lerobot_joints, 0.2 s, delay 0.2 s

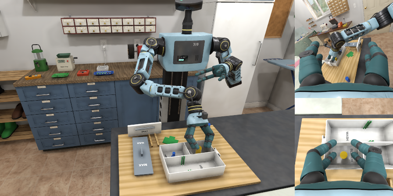R joints 49 26 -57 86 22 -71 140, 644 -133 80, 65 -2 -76, -1 -100 1, 32, tips 19 -24 131, 19 24 131, -19 27 131, -19 -28 131. L joints 4 29 -19 143 -118 51 -130, 393 -3 284, 43 -89 -15, -86 -35 -37, 112, tips 19 66 131, 19 -66 131, -19 -66 131, -19 66 131. Torso joints 791. Base. Camera 1139 -446 571, -88 16 -45, 18 98 0
{"right_j1.pos": 49.3, "right_j2.pos": 25.9, "right_j3.pos": -56.7, "right_j4.pos": 86.3, "right_j5.pos": 22.0, "right_j6.pos": -71.3, "right_j7.pos": 140.3, "right_grip.pos": 29, "right_thumb_x.pos": 18.6, "right_thumb_y.pos": -24.3, "right_thumb_z.pos": 130.8, "right_index_x.pos": 18.6, "right_index_y.pos": 24.3, "right_index_z.pos": 131.3, "right_middle_x.pos": -18.6, "right_middle_y.pos": 27.3, "right_middle_z.pos": 130.8, "right_ring_x.pos": -18.6, "right_ring_y.pos": -27.8, "right_ring_z.pos": 131.3, "left_j1.pos": 4.2, "left_j2.pos": 28.7, "left_j3.pos": -18.7, "left_j4.pos": 142.9, "left_j5.pos": -118.3, "left_j6.pos": 51.4, "left_j7.pos": -129.6, "left_grip.pos": 100, "left_thumb_x.pos": 18.6, "left_thumb_y.pos": 66.1, "left_thumb_z.pos": 131.0, "left_index_x.pos": 18.6, "left_index_y.pos": -66.2, "left_index_z.pos": 131.0, "left_middle_x.pos": -18.6, "left_middle_y.pos": -66.2, "left_middle_z.pos": 131.0, "left_ring_x.pos": -18.6, "left_ring_y.pos": 66.2, "left_ring_z.pos": 131.0, "t1.pos": 791.3, "forward.pos": 0.0, "left.pos": 0.0, "turn_left.pos": 0.0}

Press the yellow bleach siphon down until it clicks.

{"right_j1.pos": 48.3, "right_j2.pos": 25.6, "right_j3.pos": -57.1, "right_j4.pos": 85.3, "right_j5.pos": 21.0, "right_j6.pos": -69.9, "right_j7.pos": 140.7, "right_grip.pos": 27, "right_thumb_x.pos": 18.6, "right_thumb_y.pos": -24.2, "right_thumb_z.pos": 130.8, "right_index_x.pos": 18.6, "right_index_y.pos": 24.1, "right_index_z.pos": 131.1, "right_middle_x.pos": -18.6, "right_middle_y.pos": 24.3, "right_middle_z.pos": 131.0, "right_ring_x.pos": -18.6, "right_ring_y.pos": -24.8, "right_ring_z.pos": 131.3, "left_j1.pos": 4.1, "left_j2.pos": 28.7, "left_j3.pos": -18.8, "left_j4.pos": 142.9, "left_j5.pos": -118.2, "left_j6.pos": 51.3, "left_j7.pos": -129.7, "left_grip.pos": 100, "left_thumb_x.pos": 18.6, "left_thumb_y.pos": 66.1, "left_thumb_z.pos": 131.0, "left_index_x.pos": 18.6, "left_index_y.pos": -66.2, "left_index_z.pos": 131.0, "left_middle_x.pos": -18.6, "left_middle_y.pos": -66.2, "left_middle_z.pos": 131.0, "left_ring_x.pos": -18.6, "left_ring_y.pos": 66.2, "left_ring_z.pos": 131.0, "t1.pos": 791.4, "forward.pos": 0.2, "left.pos": 0.0, "turn_left.pos": 0.0}
